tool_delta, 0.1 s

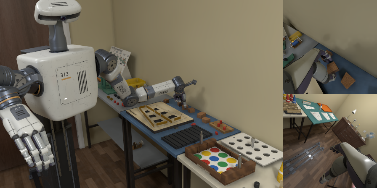R -290 382 634, 0 100 0, 76 0 -65, 96, tips 15 -12 123, 21 106 124, 4 106 125, -13 107 122, -28 104 102. L 254 721 1752, 23 97 1, 5 0 -100, 44, tips 15 -18 124, 24 -77 125, 6 -77 125, -10 -40 66, -21 -39 60. Base. Camera 751, -2 34 94, 100 5 0

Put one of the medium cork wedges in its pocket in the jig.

L499500504500500500499t500500500m500499500r500500500l500500500 B500500500
